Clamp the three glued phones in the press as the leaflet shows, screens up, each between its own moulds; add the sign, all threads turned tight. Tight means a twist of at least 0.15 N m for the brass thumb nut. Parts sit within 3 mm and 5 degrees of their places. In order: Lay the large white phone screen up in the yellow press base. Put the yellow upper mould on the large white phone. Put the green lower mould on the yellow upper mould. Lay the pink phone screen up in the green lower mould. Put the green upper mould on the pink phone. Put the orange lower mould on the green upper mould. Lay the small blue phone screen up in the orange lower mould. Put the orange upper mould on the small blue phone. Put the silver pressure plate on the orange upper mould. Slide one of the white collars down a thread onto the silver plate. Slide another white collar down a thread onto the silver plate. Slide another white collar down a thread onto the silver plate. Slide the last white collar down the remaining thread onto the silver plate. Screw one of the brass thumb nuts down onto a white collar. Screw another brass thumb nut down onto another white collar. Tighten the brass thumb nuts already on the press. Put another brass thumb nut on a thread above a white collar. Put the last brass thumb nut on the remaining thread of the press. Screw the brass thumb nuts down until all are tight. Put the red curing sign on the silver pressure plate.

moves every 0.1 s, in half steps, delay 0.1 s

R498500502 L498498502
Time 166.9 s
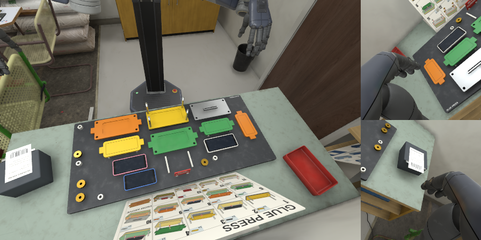C558 R360601368500600500513500401096t515488623i521606624m504606625r487607622l472604602e426564405 L567592396500600500488500599096t515512623i521394624m504394625r487393622l472396602e586592477

B503500502
B512500506
B524499512
B535499517
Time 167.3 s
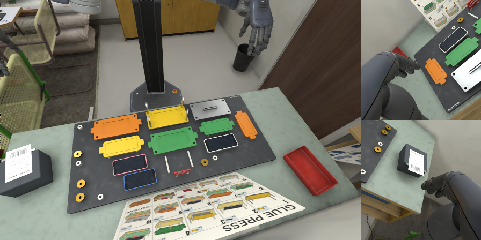C558 R362600364500600500514500401096t515488623i521606624m504606625r487607622l472604602e427564403 L568592395500600500486500599096t515512623i521394624m504394625r487393622l472396602e586592475

B543499521
B547499523
R500498502 B548498524
B545499523
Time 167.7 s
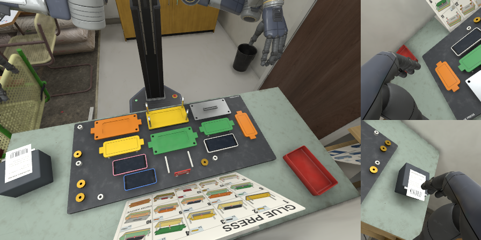C558 R374601337500600501520501402096t515488623i521606624m504606625r487607622l472604602e435564383 L578593381500600501480499598096t515512623i521394624m504394625r487393622l472396602e590592465

B539499520
B530499515
B519499510
B508500504
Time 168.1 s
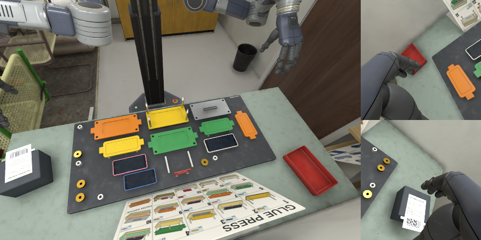C558 R385601317499600501526501403096t515488623i521606624m504606625r487607622l472604602e444563364 L586593373499600501474499597096t515512623i521394624m504394625r487393622l472396602e593592456

hold
hold
hold
hold
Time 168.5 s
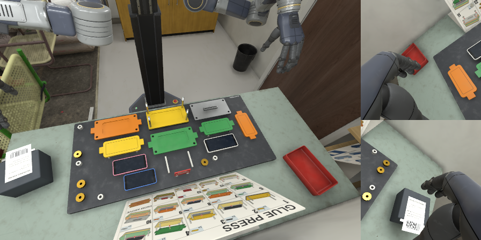C558 R385600318500600500526500403096t515488623i521606624m504606625r487607622l472604602e445563362 L586592374500600500474500597096t515512623i521394624m504394625r487393622l472396602e594592456

hold
hold
hold
hold
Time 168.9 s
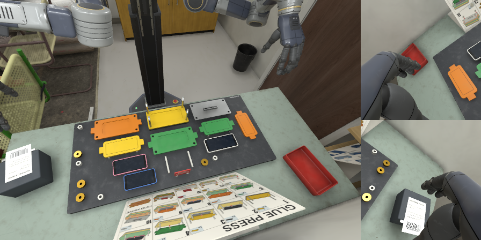C558 R385601316500600500526500403096t515488623i521606624m504606625r487607622l472604602e445564362 L586592372500600500474499597096t515512623i521394624m504394625r487393622l472396602e594592455

R498500502 L498498502
Li501500500r500508501l500501501
Li502500500m501500500r500538496l502520507
Li502500500m502500500r502562471l505552498
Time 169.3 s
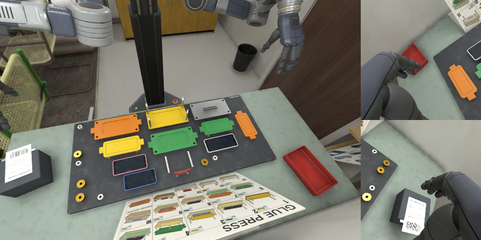C558 R385601317500600500526500403096t515488623i521606624m504606625r487607622l472604602e445564362 L586592373500600500474500597096t515512623i522395624m504394625r487399622l472397603e594592455

Lr502552450l507562471
Lr503524452l505539452
R498498502 Ll502512463
Ll500499484
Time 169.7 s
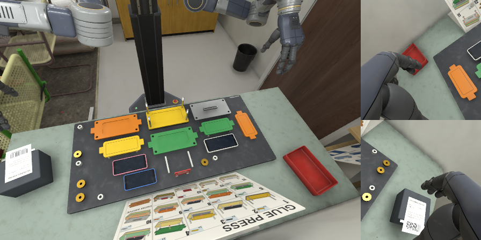C558 R385601317500600500526500403096t515488623i521606624m504606625r487607622l472604602e445564362 L586592373500600500474500597096t515512623i523394624m506394625r490460571l479462569e594592455

Lr500500498l501500497
L496500499l501500498
L490508485
L478520461500498502500
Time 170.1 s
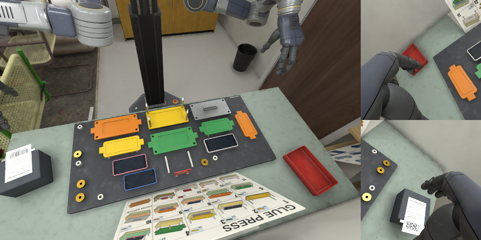C558 R385601317500600500526500403096t515488623i521606624m504606625r487607622l472604602e445564362 L586593372500600500474500597096t515512623i523394624m506394625r490460566l479462561e594592455

L465534434501498504500l500499499
L445548413501498504500
L428560401500498502500
L413566399500498500500
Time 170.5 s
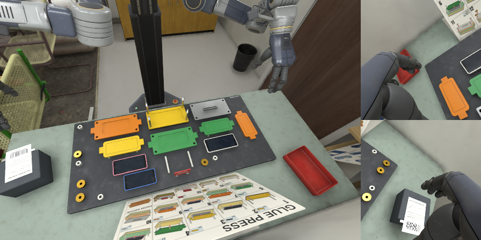C558 R385601317499600500526500403096t515488623i521606624m504606625r487607622l472604602e445564362 L577602356497600501473498596096t515512623i523394624m506394625r490460566l479461559e592594444

L404566406500500498500
L402562421497502496500
L411554438495502497500
L429542457495502497500
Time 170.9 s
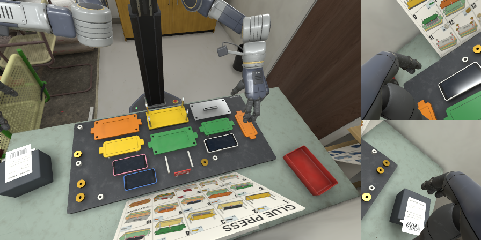C558 R385601316500600500526500403096t515488623i521606624m504606625r487607622l472604602e445564362 L557616336498600502473498596096t515512623i523394624m506394625r490460566l479461559e585598425

L454524476497502496500
L481510493
L496500501
hold
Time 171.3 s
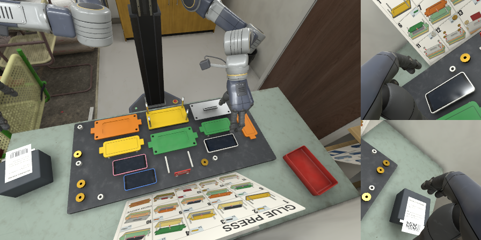C558 R385601316500600500526500403096t515488623i521606624m504606625r487607622l472604602e445564362 L548621331500600501474499597096t515512623i523394624m506394625r490460566l479461559e580600418

hold
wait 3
L499498504
hold
hold
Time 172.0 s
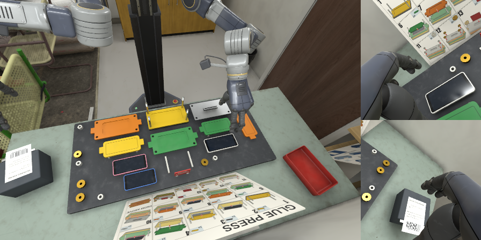C558 R385601316500600500526500403096t515488623i521606624m504606625r487607622l472604602e445564362 L548621331500600500474500597096t515512623i523394624m506394625r490460566l479461559e580600418

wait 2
Ri501500500m501500500r500484501l500495502
Ri502500500r500456492l502471507
Ri502500500m502500500r502439465l506443491
Rr503454448l507443463
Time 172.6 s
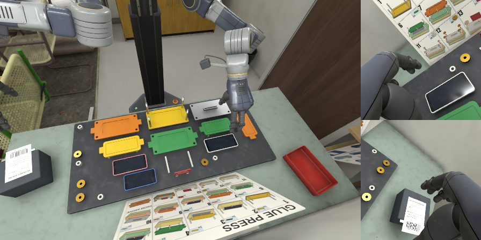C558 R385601316500600500526500403096t515488623i522605624m505606625r487585622l472594607e445564362 L548621331500600500474500597096t515512623i523394624m506394625r490460566l479461559e580600418

Rl504469455
Rl500493469
Rl500500490
Rr500501496l501501495
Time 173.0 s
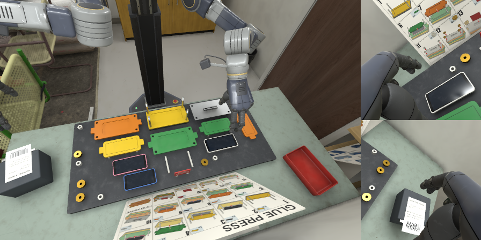C558 R385601317500600500526500403096t515488623i523606624m506606625r490539571l478538564e445564362 L548621331500600500474500597096t515512623i523394624m506394625r490460566l479461559e580600418

R498498502r500501496
R494494503500502500500r500500498l501500498
R488490504498508502500r500500499e495510497
R482484504496512503500e493514495
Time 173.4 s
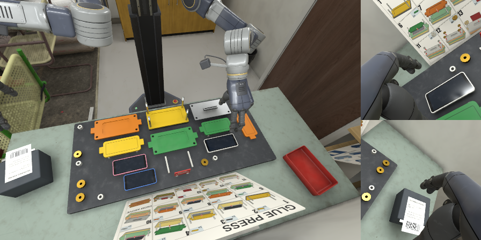C558 R385600317500600500526500403096t515488623i523606624m506606625r490540567l479539559e445563362 L548621331500600500474500597096t515512623i523394624m506394625r490460566l479461559e580600418

R477478505496514503500e493514495
R472470504494518503500l500501500e491518493 Le502494500
R470464504493522505500e491522493
R469458506493524505500e487524492
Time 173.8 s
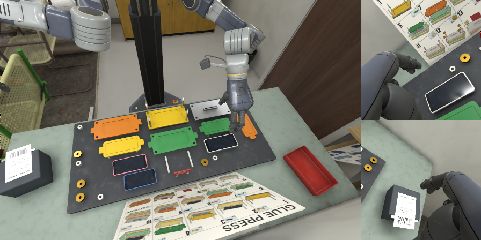C558 R380596317497600497514498401096t515488623i523606624m506606625r490540566l479539559e443567361 L548621331500600500474500597096t515512623i523394624m506394625r490460566l479461559e580600418

R469452506491526505500e481528491
R469448506489526508500e479530491
R473442506487528508500e483534492
R478438505485528508500e481536493
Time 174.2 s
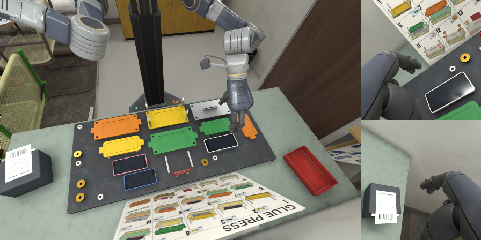C558 R373585317491599491495491401096t515488623i523606624m506606625r490540566l479539559e440572359 L548621331500600500474500597096t515512623i523394624m506394625r490460566l479461559e580600419

R486436504483526508500e475540491
R494434501481524509500e471540494
R504434499481522511500e467544495
R516438496481520511500e471544498
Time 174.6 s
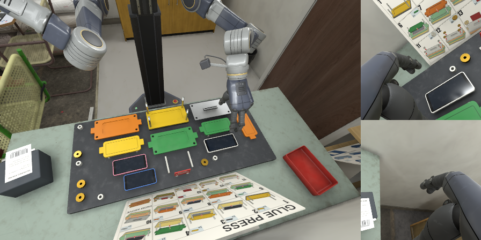C558 R369571317482597482476478405096t515488623i523606624m506606625r490540566l479539559e434580357 L548621331500600500474500597096t515512623i523394624m506394625r490460566l479461559e580600418

R529444492479518509500e470546500
R541450488479514509500e464542501
R550462485483510508500e464548503
R562472481483506508500e460542506
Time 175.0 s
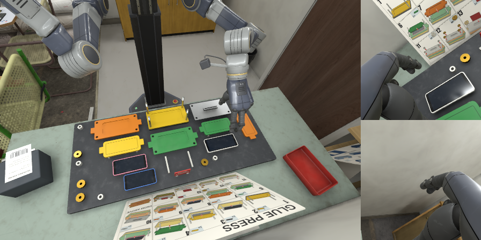C558 R375558315471591471466462414096t515488623i523606624m506606625r490540566l479539559e427590357 L548621331500600500474500597096t515512623i523394624m506394625r490460566l479461559e580600419

R572486478485502508500e465546509
R578502477489498506500e465544511
R583512474491492505500e459536512
R590518467491484505500e455532512
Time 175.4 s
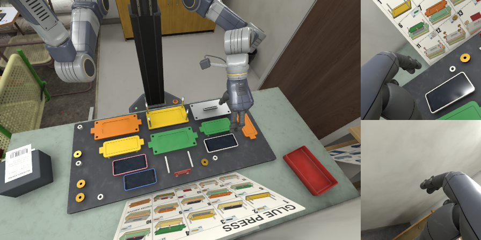C558 R390555309465585462467450420096t515488623i523606624m506606625r490540566l479539559e418599359 L548621331500600500474500597096t515512623i523394624m506394625r490460566l479461559e580599419

R596522464493474507500e451522511
R600532464499464506500e445514512
R601546470505460505500e443510514
R598562478510460503500e446510516
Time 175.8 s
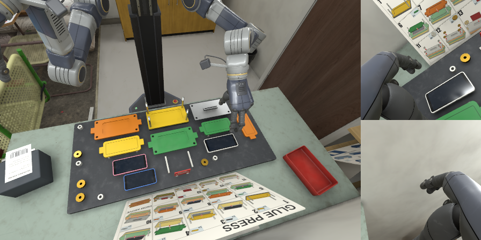C558 R412561301468582452485446417096t515488623i523606624m506606625r490540566l479539559e407604361 L549621331500600500474500597096t515512623i523394624m506394625r490460566l479461559e580600419

R591578489516462498500e448506515
R581590501522466495500e450506517
R570596510525470492500e456504518
R559598520529474490500e460504518
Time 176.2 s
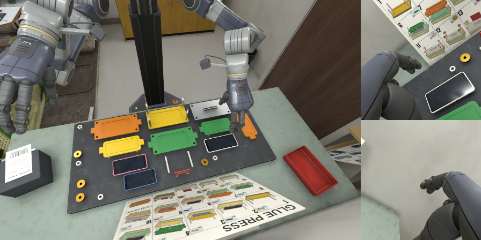C558 R433578298480587455509456411096t515488623i523606624m506606625r490540566l479539559e396605365 L549621331500600500474500597096t515512623i523394624m506394625r490460566l479461559e580600418

R548598528531480490500e464502517
R539592533531484492500e466504517
R531584536529488490500e474500514
R523574535527490490500e474502514
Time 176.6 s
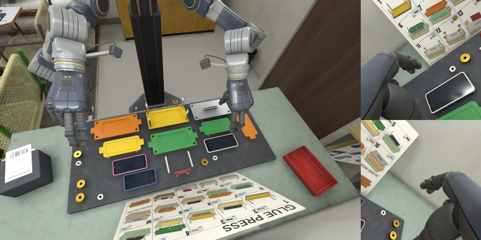C558 R444601304491596474521477405096t515488623i523606624m506606625r490540566l479539559e387606368 L548621331500600500474500597096t515512623i523394624m506394625r490460566l479461559e580599419

R517564534525494492500e479498511
R513554533521496493500e485500510
R510542527517496494500e487504510
R507530521514498496500e493500505
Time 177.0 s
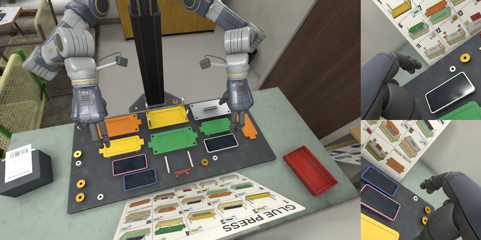C558 R449616312498600493525494403096t515488623i523606624m506606625r490540566l479539559e382606371 L548621331500600500474500597096t515512623i523394624m506394625r490460566l479461559e580599418

R504518514508500499500e496496501
R501506508504500499500
hold
hold
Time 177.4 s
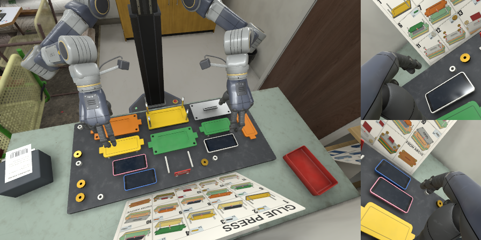C558 R450621315500600500525500403096t515488623i523606624m506606625r490540566l479539559e381606372 L548621331500600500474500597096t515512623i523394624m506394625r490460566l479461559e580600419

hold
hold
hold
R501498504
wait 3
R498526502t500508501i500489501m500492500 L501520496t500492501i500511501m500508500
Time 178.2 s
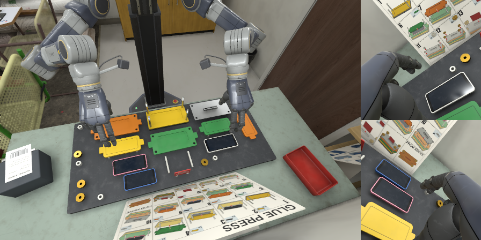C558 R450621316500600500526500403096t515488623i523606624m506606625r490540566l479539559e381606372 L548621331500600500474500597096t515512623i523394624m506394625r490460566l479461559e580600418

R498556502t500512501i500485501m500488500 L504546485498500500500t500488501i500515501m500512500
R498572502498500498500t500513501m500488500 L505572479t500487501i501513500m500512500
R500578502t500505500m500495500e495546533 L507586475t500489500i501504500m500512500e487538506
R500580502m501500500e497542533 L507586477498500498500t500494500i500504500m500505500e486534504
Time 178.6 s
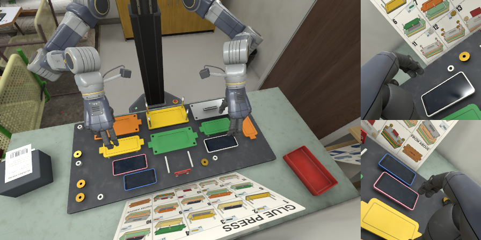C558 R450631316500600500526500403079t515499624i523591625m506595625r490540566l479539559e380613376 L549630328500600500474500597078t515501624i523409625m506405625r490460566l479461559e579605419

R498576502498500498500t500505500i500497500m500498500r500500499e498540531 L505576479496500499500t500496500m500505500e484530504
R498560502t500502500i501500500m500497500r499500500 L504560485t500494500i500505500r500500499
R498542502t500505500i500499500r500500499 L503540492t500499500i500501500r500500499
R500522502t500499500i500501500r500500501 L501520496r500501500
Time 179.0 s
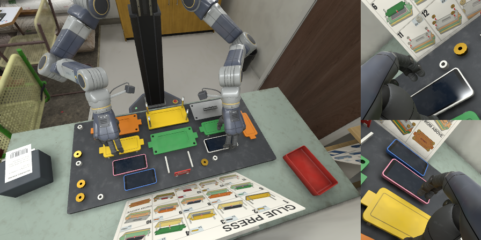C558 R450648316501600499526498403072t515504624i523589625m506592625r490540566l479539559e380621383 L551647323500600498474502597065t515493624i524413625m506413625r490460566l479461559e576611420

Rt500499500i500501500r500501500 Lr500500501
Rr500501500
Rr500500499
Rr500499500
R498498502
Lr500500499
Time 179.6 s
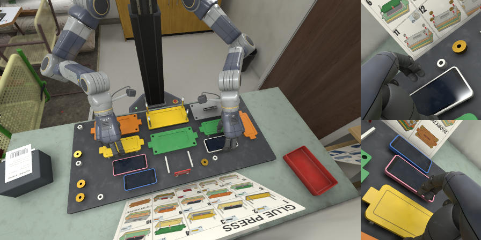C558 R450650316501600498526498403072t515503624i524590625m506591625r490540566l479540559e380623384 L551650322501600498474502597065t515493624i524413625m506413625r490460567l479461559e575613420

hold
L500500502
L500512498502500500500
L501524496
L500526498
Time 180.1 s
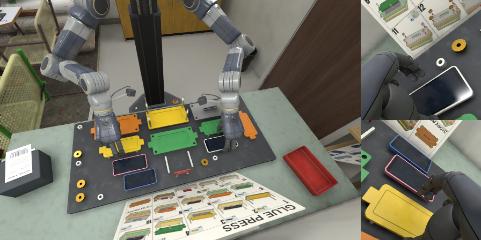C558 R450650316501600498526498403072t515503624i524590625m506591625r490540566l479540559e380623385 L551652321501600499474501597065t515493624i524413625m506413625r490460566l479461559e575613420

L500522500
L498512502500500500500
hold
hold
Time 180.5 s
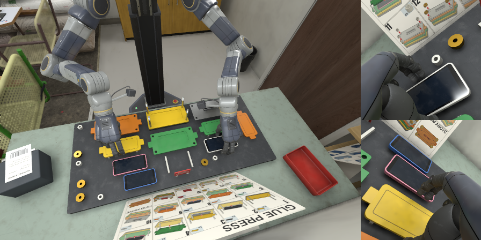C558 R450650316501600498526498403072t515503624i524590625m506591625r490540566l479540559e380623385 L551656321501600499474501597065t515493624i524413625m506413625r490460566l479461559e574615420

L500500502t500496500i500504500m500504500
Lt500495500i500505500m500505500
Lt500495500i500505500m500505500
Lt500501500i500505500m500505500
Lt500499500i500501500m500501500
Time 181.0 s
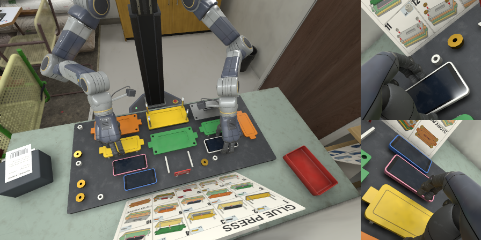C558 R450650316501600498526498403072t515503624i524590625m506591625r490540566l479540559e380623385 L551656321501600499474501597058t515490624i524418625m506418625r490460566l479461559e573615420

Lt500493500i500502500m500502500r500500499l500500499
Lt501487499i500503500m500503499r500500497l500500497
L500496502t501486499i500504500m500504499
L500484502i499506500m500506499r500500497l501500497
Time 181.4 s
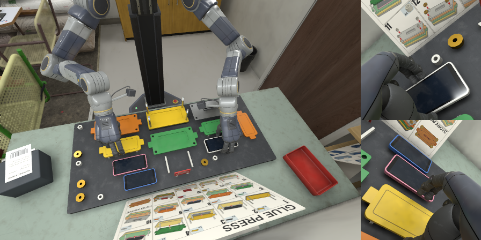C558 R450650316501600498526498403072t515503624i524590625m506591625r490540566l479540559e380623385 L551656321501600499474501597056t515489624i524418626m506418625r490460564l479460557e573615420

L495466505t500488499i499507499m500507499r500500497
L478444513r500500497l501499498e509476491
L457430526r500500497l500500498e508472487
L439430537e502478486
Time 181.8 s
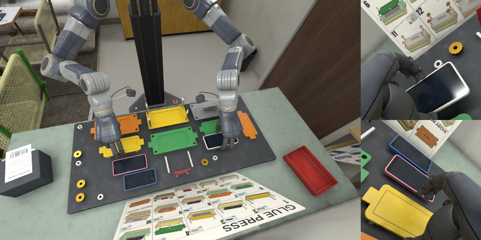C558 R450651316501600498526498403072t515503624i524590625m506591625r490540566l479540559e380623385 L548648323501600499474501597052t515487624i523420625m506420625r490460560l479460555e575612419

L427440542t500491499i500506500m500506499r500499497l500500498e496484482
L420448546t500493499i500506500m500505499l500499498e490484475
L431462538t500500501i501503501m500503501r500500507l500501506
L466482519t500501501i501503500m500503501l500501507
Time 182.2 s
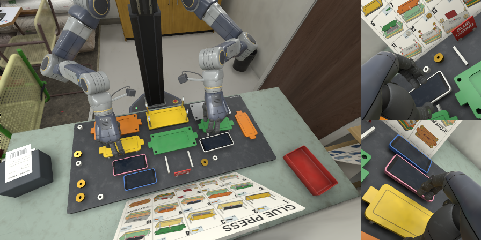C558 R450651316501600498526498403072t515503624i524590625m506591625r490540566l479540559e380623385 L532635332501600499474502597029t516473623i523429625m506429624r491459558l479460552e574608416

Lt500500501i500503500
Lt500498500i500505500m500504500
L500498502500500500500t500497500m501504500
Lt500497500i500504500m501504500
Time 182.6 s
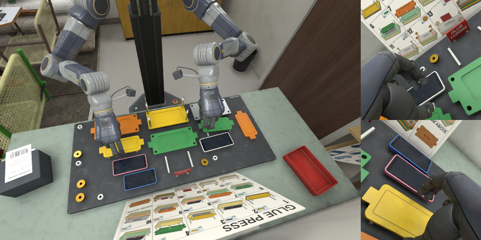C558 R450650316501600498526498403072t515503624i524590625m506591625r490540566l479540559e380623384 L530634333501600499474501597026t515474624i524433625m506432625r491460566l479461559e574607414

Li500505500m500504500
Lt499497500m500504500
Lt499497500i500504500m500504500
Lt500497500i500505500m500504500
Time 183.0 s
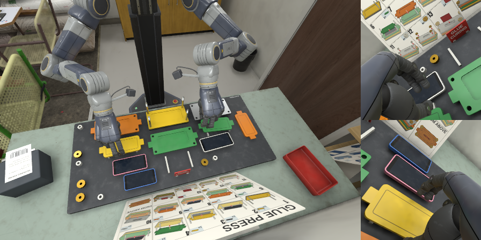C558 R450650316501600498526498403072t515503624i524590625m506591625r490540566l479540559e380623384 L529634333501600499474501597017t515470624i524438625m506437625r491460566l479461559e574607414

Lt500497500i500505500m500504500
Lt500497500i500505500m500504500
Lt500497500i500505500m500504500
Lt500497500i500505500m500505500
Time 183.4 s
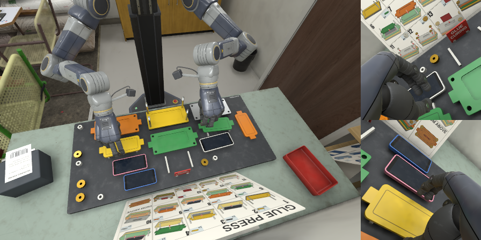C558 R450650316501600498526498403072t515503624i524590625m506591625r490540566l479540559e380623384 L529634333501600499474501597008t515467624i524444625m506442625r491460566l479461559e574607414

Lt500496500i500505500m500505500
Lt500496500m500505500
L502496502t500507500i500488500m500489500
L504488501t500517500i501478500m500479500
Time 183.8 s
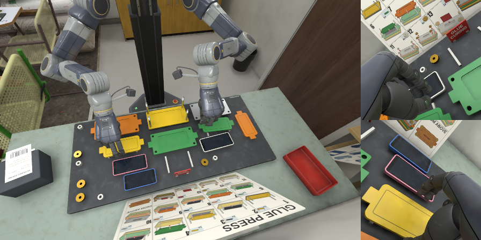C558 R450650316501600498526498403072t515503624i524590625m506591625r490540566l479540559e380623384 L529634333501600499474501597000t515463624i524449626m507448625r491460566l479461559e574607414

L513494494t500524500i501473500m500477500
L530516484498498500500t500523500i499477500m500477500
L545538478i499485499
L555552472500496500500
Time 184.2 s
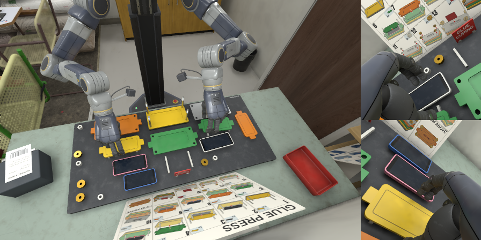C558 R450650316501600498526498403072t515503624i524590625m506591625r490540566l479540559e380623384 L534635330501600499473502596055t515489624i524418626m507418625r491460566l479461559e574608415

L554554470
L547552475498498500500i500499500e502514512
L538544481498498500500
L527534488
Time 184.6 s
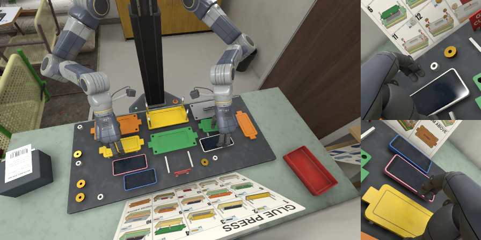C558 R450651316501600498526498403072t515503624i524590625m506591625r490540566l479540559e380623384 L545647324500600499471501596064t515493624i524414625m507414625r491460566l479461559e574612418

L515522494
hold
L500500502
hold
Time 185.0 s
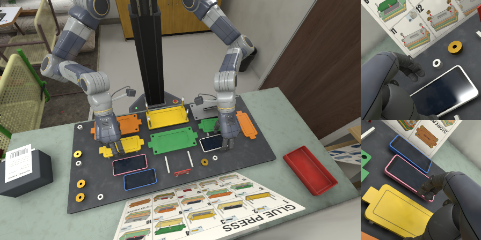C558 R450650316501600498526498403072t515503624i524590625m506591625r490540566l479540559e380623384 L548651322500600499471502596064t515493624i524413625m507414625r491460566l479461559e574613419

hold
L494508501500498500500
L488520500502498500500
L490522499
L496518501
